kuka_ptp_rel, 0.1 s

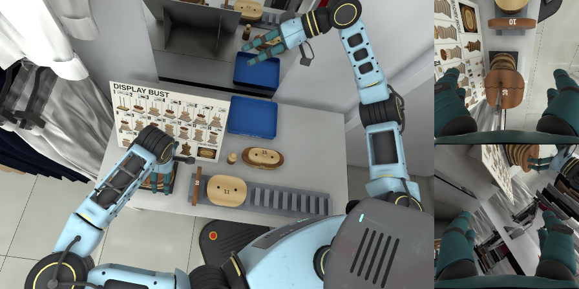R joints 85 33 -46 75 101 -84 -73, 585 -84 475, 23 74 -64, -52 65 56, 112, tips 19 -66 131, 19 66 131, -19 66 131, -19 -66 131. L joints 112 64 -109 119 99 -85 25, 415 242 246, 0 -1 -100, -88 48 -1, 112, tips 18 80 123, 19 -80 122, -19 -79 123, -19 79 123. Torso joints 731. Base. Camera 203 226 1006, 28 -20 -94, -35 -93 9

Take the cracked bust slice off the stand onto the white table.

L: PTP_REL {A1 1.53, A2 0.16, A3 -0.22, A4 -3.86, A5 0.90, A6 -1.73, A7 -3.96}
